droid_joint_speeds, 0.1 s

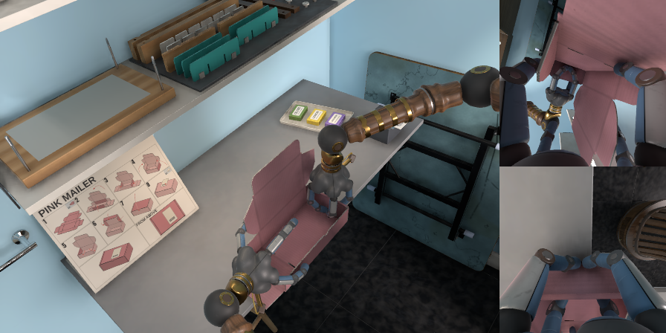R joints 37 77 -100 91 78 -78 -77, 714 -139 922, 0 5 -100, -68 73 3, 12, tips 0 -18 172, 16 -3 172, -2 13 171, -14 2 171. L joints 58 36 -70 90 98 -68 -95, 725 108 991, 22 -92 -33, 37 39 -84, 167, tips 0 89 181, 98 -1 179, 0 -98 179, -99 0 179. Torso joints 417. Base. Camera 219 594 1940, 56 -49 -67, -73 -67 -13

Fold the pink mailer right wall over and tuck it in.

[0.02, 0.00, 0.00, 0.01, 0.00, 0.00, -0.01, 1.00, 0.000, 0.000, 0.000, 0.000, 0.000, 0.000, 0.000, 0.000, 0.000, 0.000, 0.000, 0.000, 0.00, 0.00, 0.00, 0.00, 0.00, 0.00, 0.00, 0.10, 0.000, 0.000, 0.000, 0.000, 0.000, 0.000, 0.000, 0.000, 0.000, 0.000, 0.000, 0.000, 0.000, 0.000, 0.000, 0.00]
